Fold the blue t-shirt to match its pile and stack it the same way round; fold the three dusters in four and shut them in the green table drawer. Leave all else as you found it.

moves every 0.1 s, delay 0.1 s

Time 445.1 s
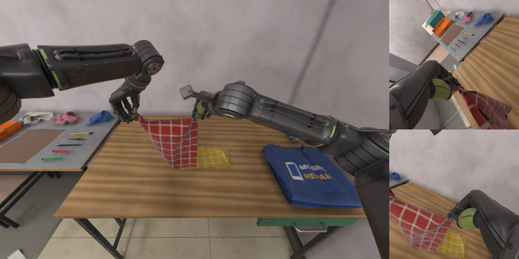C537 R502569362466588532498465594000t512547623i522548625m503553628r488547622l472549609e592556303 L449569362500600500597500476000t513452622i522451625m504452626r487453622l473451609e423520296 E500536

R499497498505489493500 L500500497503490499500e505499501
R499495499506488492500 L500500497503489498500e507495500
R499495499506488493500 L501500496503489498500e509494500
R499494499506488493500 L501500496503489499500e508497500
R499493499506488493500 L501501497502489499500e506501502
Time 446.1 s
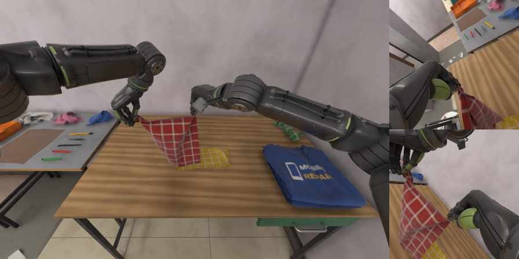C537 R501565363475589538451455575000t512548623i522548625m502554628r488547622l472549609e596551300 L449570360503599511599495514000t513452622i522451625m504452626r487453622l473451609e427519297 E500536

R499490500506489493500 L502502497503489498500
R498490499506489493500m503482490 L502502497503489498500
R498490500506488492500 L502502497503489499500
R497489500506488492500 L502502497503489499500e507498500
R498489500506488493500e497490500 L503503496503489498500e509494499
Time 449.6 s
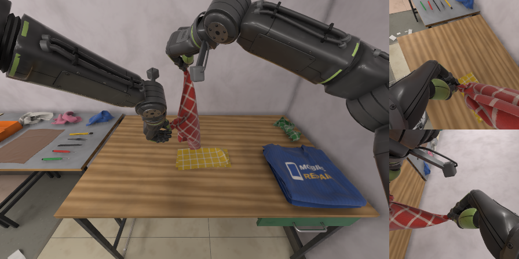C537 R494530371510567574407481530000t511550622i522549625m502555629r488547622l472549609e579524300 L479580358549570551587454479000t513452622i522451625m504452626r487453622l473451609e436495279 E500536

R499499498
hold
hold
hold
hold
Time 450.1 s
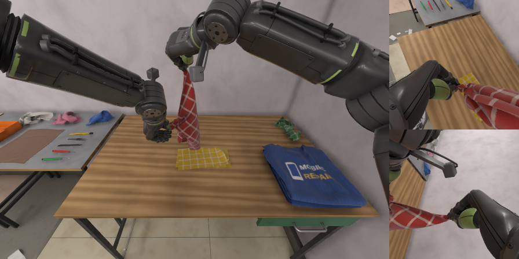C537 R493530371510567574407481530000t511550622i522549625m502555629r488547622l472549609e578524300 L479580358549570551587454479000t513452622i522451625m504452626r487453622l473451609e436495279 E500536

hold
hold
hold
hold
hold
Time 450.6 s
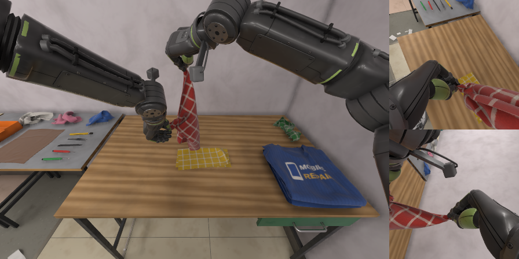C537 R493530371510567574407481530000t511550622i522549625m502555629r488547622l472549609e578524300 L479580358549570551587454479000t513452622i522451625m504452626r487453622l473451609e436495279 E500536

hold
Lt507470482i496520489m501511493r500499500l499499500
Lt504490494i498506497m500499498r500491501l499493501
Lt502516502i500485501m500486500r499481501l499481501
Lt502528503i500479500m499477501r500481500l500480500
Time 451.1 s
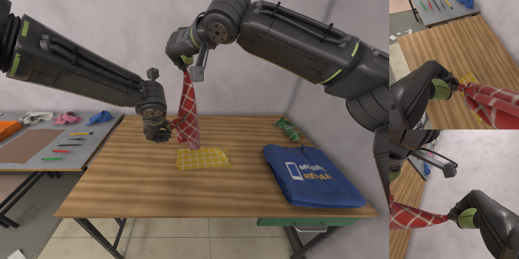C537 R493530371510567574407481530000t511550622i522549625m502555629r488547622l472549609e578524300 L479580358549570551587454479000t513451622i522451625m505450626r487450622l472449610e436495279 E500536

Lt503531504i500481501m500481502l501488499
Lt502518501i498487499m500491499r501492499l501493499
Lt500504500i499495500l501495499
Li499499500
Li500501500l500498500
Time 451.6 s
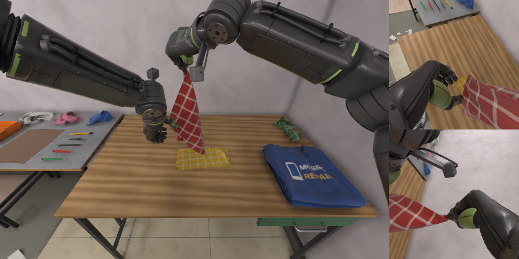C537 R493530371510567574407481530000t511550622i522549625m502555629r488547622l472549609e578524300 L479580358549570551587454479036t515480624i521428625m504429625r488429622l472428609e436495279 E500536

Lt500499500
hold
hold
hold
hold
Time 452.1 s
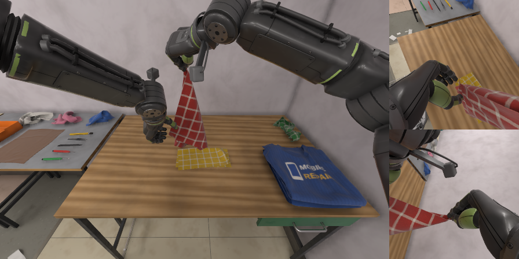C537 R493530371510567574407481530000t511550622i522549625m502555629r488547622l472549609e578524300 L479580358549570551587454479034t515478624i521429625m504429625r488428622l472426609e436495279 E500536

hold
hold
L498499498500501499500
L494500495500502498500e485503500
L489502491500504496500e473505498
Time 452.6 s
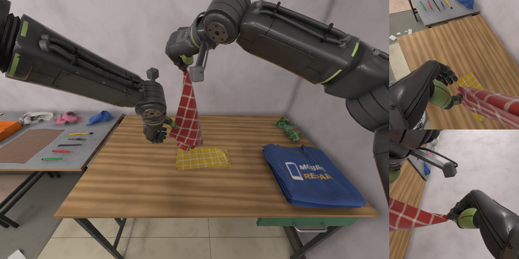C537 R493530371510567574407481530000t511550622i522549625m502555629r488547622l472549609e578524300 L479580358550570551586454479034t515478624i521429625m504429625r488428622l472426609e436495279 E500536

L484505487500506493500e461509496
L482507484501507492500e453513494
L482508483501508491500e451518493
L483509483501508491500e451522492
L483509484501508491500e452526490
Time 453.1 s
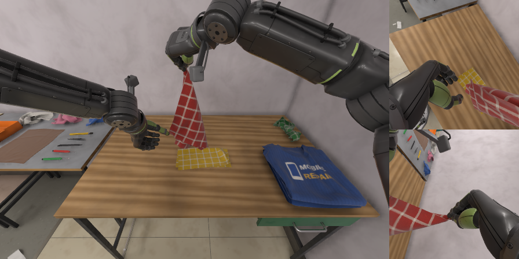C537 R493530371510567574407481530000t511550622i522549625m502555629r488547622l472549609e579524300 L472583352563563545577444470034t515478624i521429625m504429625r488428622l472426609e415500276 E500536

L484509484500508491500e452531488
L485510484500508491500e453536486
L487510486500508491500e460536486
L490508489500506493500e471530488
L494505492500504496500e482520492
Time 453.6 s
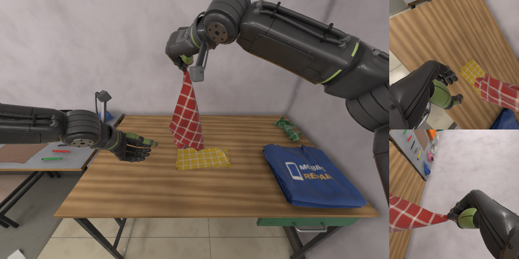C537 R493530371510567574407481530000t511550622i522549625m502555629r488547622l472549609e579524300 L464588344579550535561433459034t515478624i521429625m504429625r488428622l472426609e391517269 E500536

hold
L501499499
hold
hold
R500499498
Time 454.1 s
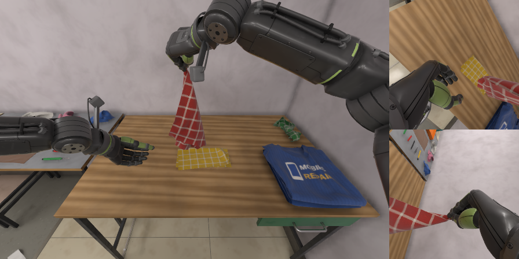C537 R494530371510567574407481530000t511550622i522549625m502555629r488547622l472549609e579524300 L462589342582547532557430457034t515478624i521429625m504429625r488428622l472426609e386522266 E500536

hold
hold
hold
hold
hold
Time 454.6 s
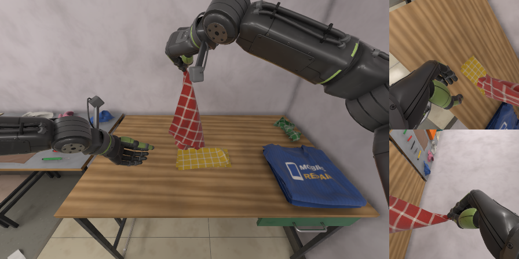C537 R493530371510567574407481530000t511550622i522549625m502555629r488547622l472549609e579524300 L462589342582547532557430457034t515478624i521429625m504429625r488428622l472426609e386522266 E500536

hold
hold
hold
hold
hold
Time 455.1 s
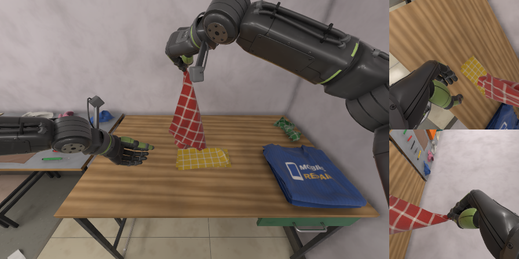C537 R493530371510567574407481530000t511550622i522549625m502555629r488547622l472549609e579524300 L462589342582547532557430457034t515478624i521429625m504429625r488428622l472426609e386522266 E500536

hold
hold
hold
hold
hold
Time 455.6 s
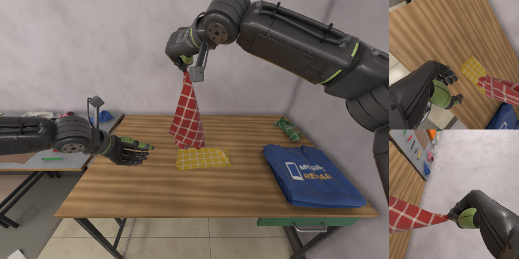C537 R493530371510567574407481530000t511550622i522549625m502555629r488547622l472549609e579524300 L462589342582547532557430457034t515478624i521429625m504429625r488428622l472426609e386522266 E500536

hold
hold
hold
hold
L500499501503502499500
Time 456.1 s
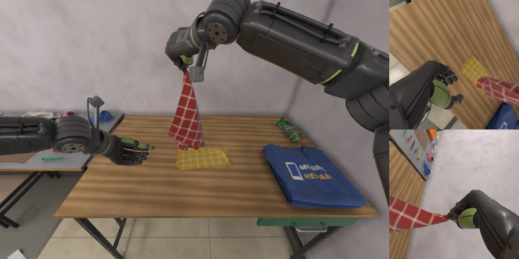C537 R493530371510567574407481530000t511550622i522549625m502555629r488547622l472549609e579524300 L462589342582547532557430457034t515478624i521429625m504429625r488428622l472426609e386522266 E500536

L499500505506503499500e492513499
L497501509510505499500e488522499
L496501511512506499500e488526499
L496501512513507499500e488526498
L497500512513507498500e490526499
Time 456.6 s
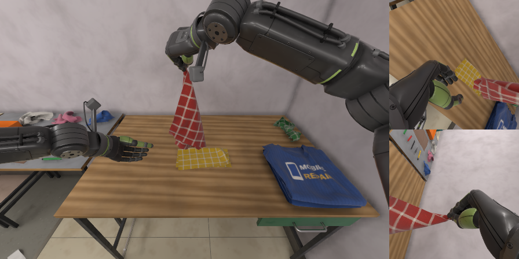C537 R493530371510567574407481530000t511550622i522549625m502555629r488547622l472549609e579524300 L461590347586541532552437442034t515478624i521429625m504429625r488428622l472426609e382530266 E500536

L498500512514507498500e491525499
L499501511514507499500e493525500
L499501510513507499500
L499500510513507499500
L499500510514507499500
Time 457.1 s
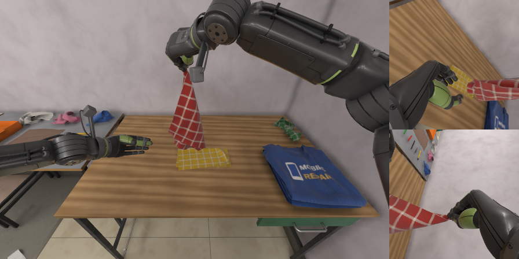C537 R493531371510567574407481530000t511550622i522549625m502555629r488547622l472549609e579524300 L460590353591531528540453422034t515478624i521429625m504429625r488428622l472426609e377543265 E500536

L499501510513507498500
L500501509511508497500
L501500509510509496500
L502500509509511495500
L502501510508511495500
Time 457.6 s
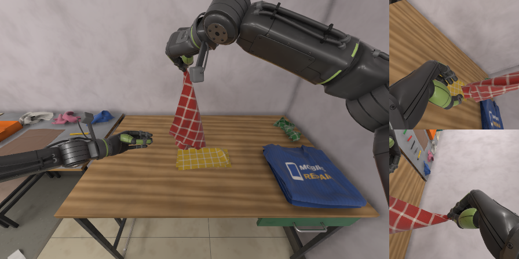C537 R493531371510567574407481530000t511550622i522549625m502555629r488547622l472549609e579524300 L460591359596520519525469408034t515478624i521429625m504429625r488428622l472426609e377550267 E500536

L504500510508511495500
L505501509508512495500
L505501508508512495500
L505500508507511495500
L507500508507511495500
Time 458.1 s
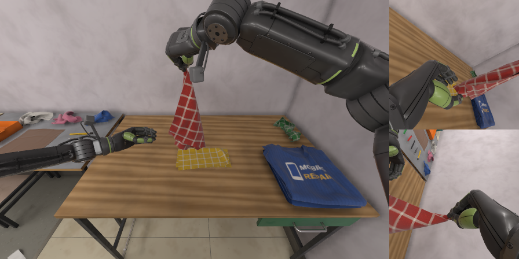C537 R493531371510567574407481530000t511550622i522549625m502555629r488547622l472549609e579524300 L461592363600509499501482402034t515478624i521429625m504429625r488428622l472426609e383553276 E500536

L508500508508512495500
L509500507508512495500
L509499507507511495500
L508500505506509496500
L506500503505506497500
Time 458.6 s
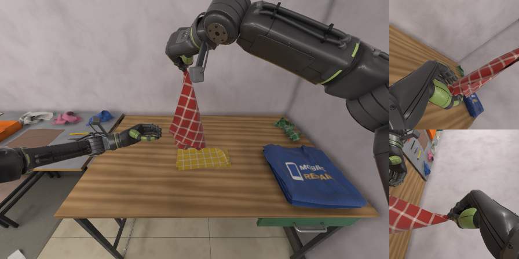C537 R493531370510567574407481530000t511550622i522549625m502555629r488547622l472549609e579524300 L465592367598502479479496402034t515478624i521429625m504429625r488428622l472426609e392558287 E500536

L503498501503503498500
L502498499
hold
hold
hold
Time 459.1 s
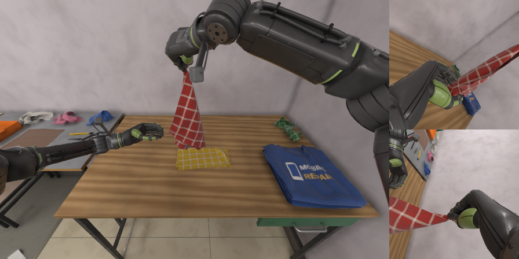C537 R493530370510567574407481530000t511550622i522549625m502555629r488547622l472549609e579524300 L466592368597500475475500403034t515478624i521429625m504429625r488428622l472426609e395561291 E500536

hold
hold
L502499499
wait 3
L504498498t500496499i500501500r500504500l500504500
L507498498t501485497i500507499m500503499
L511498497t500495499i500502500m500501500
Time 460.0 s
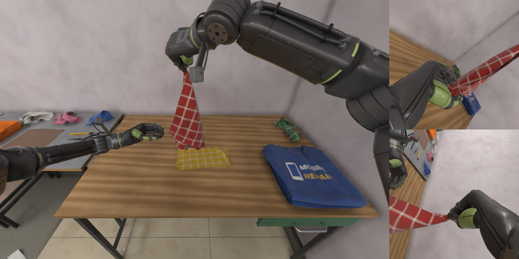C537 R493531370510567574407481530000t511550622i522549625m502555629r488547622l472549609e579524300 L467592368597500475475500403033t515477624i521429625m504429625r488429622l472427609e395561291 E500536

L514498497t501485496i500508498m500505499
L515498497t500502501i500500501m500500501
L515498496t501492498i500505499m500502499
L515498496t499509503i500497501m500500501
L514498497t499508502
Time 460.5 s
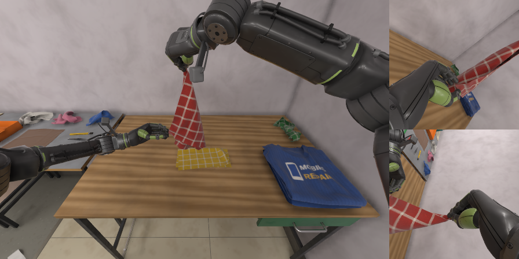C537 R493531370510567574407481530000t511550622i522549625m502555629r488547622l472549609e579524300 L473592367597500475475500403017t516466622i521435625m504432625r488432621l472430609e396561291 E500536

L512498497
L509499498
L505499498
hold
L501498499
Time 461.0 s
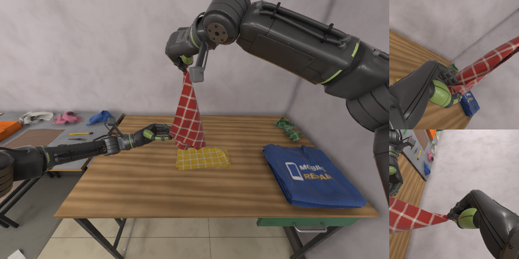C537 R493531370510567574407481530000t511550622i522549625m502555629r488547622l472549609e579524300 L478592366597500475475500403025t515473624i521433625m504433625r488432621l472430609e397561292 E500536

L501498499
hold
hold
hold
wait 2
Lt500495500i500504500m500505500r500505500l500505500
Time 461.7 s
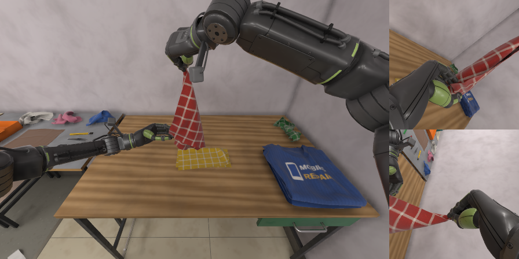C537 R493531370510567574407481530000t511550622i522549625m502555629r488547622l472549609e579524300 L478591366597500475475500403026t515473624i521433625m504433625r488432621l472430609e397561292 E500536

hold
Lt500495500i500505500m500506500r500505500l500505500
Lt500496500i500505500m500506500r500505500l500506500
Lt500496500i500505500m500506500r500505500l500506500
Lt500496500i500505500m500506500r500505500l500506500
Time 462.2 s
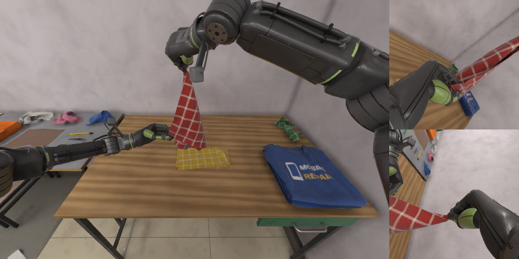C537 R493531370510567574407481530000t511550622i522549625m502555629r488547622l472549609e579524300 L478591366597500475475500403012t515467624i521440625m504441626r488439622l472438609e397561292 E500536

Lt500496500i500505500m500506500r500505500l501506500
Lt500496500i500505500m500506500r500505500l501506500
Lt500496500i500505500r500505500l500505500
Lt500496500i500505500m500506500r500505500l500506500
Lt500495500i500506499r500505500l500505500
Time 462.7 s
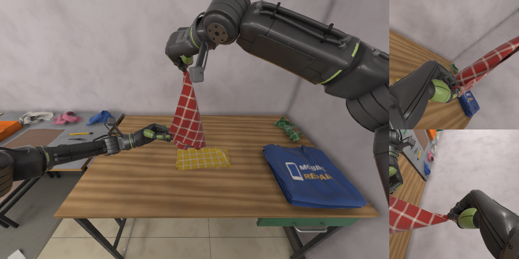C537 R493531370510567574407481530000t511550622i522549625m502555629r488547622l472549609e579524300 L478591366597500475475500403000t515462625i521447626m504449626r488447622l472447609e397561292 E500536

Lt500494500i500507498m500504499r500505500
Li500504499
Lt502480492i499511496m501507496
Lt505465482i497520491m502511493
Lt507457474i496525487m502514492
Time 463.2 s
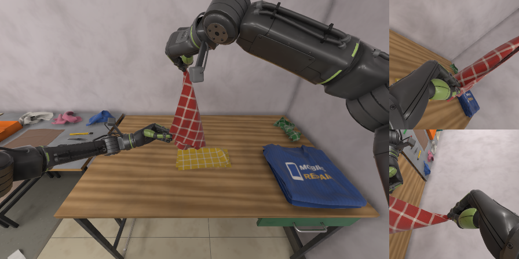C537 R493531370510567574407481530000t511550622i522549625m502555629r488547622l472549609e579524300 L478591366597500475475500403000t514460625i522449626m504451626r488453622l472451609e397561292 E500536

hold
hold
Lt507462477
hold
hold
